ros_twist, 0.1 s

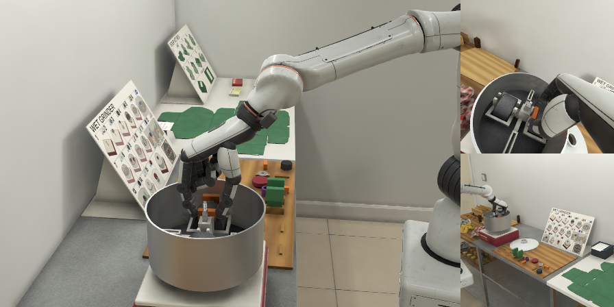R 585 324 998, -4 17 -98, 98 18 -1, 17, tips 21 41 177, 21 94 178, 9 64 89, -14 61 80, -31 59 72. Base. Camera 266 1207 1541, 27 -87 -41, -95 -30 1

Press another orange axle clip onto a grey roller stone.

twist: {linear: {x: -0.004, y: 0.000, z: 0.005}, angular: {x: 0.00, y: 0.00, z: 0.00}}
gripper: {position: 0.001}
thumb: {thumb_x: -0.001, thumb_y: -0.013, thumb_z: 0.001}
index: {index_x: 0.000, index_y: 0.000, index_z: 0.000}
middle: {middle_x: 0.000, middle_y: -0.002, middle_z: 0.016}
ring: {ring_x: 0.000, ring_y: -0.011, ring_z: 0.016}
little: {little_x: 0.002, little_y: -0.007, little_z: 0.015}
cmd_vel: {linear: {x: 0.000, y: 0.000}, angular: {z: 0.00}}
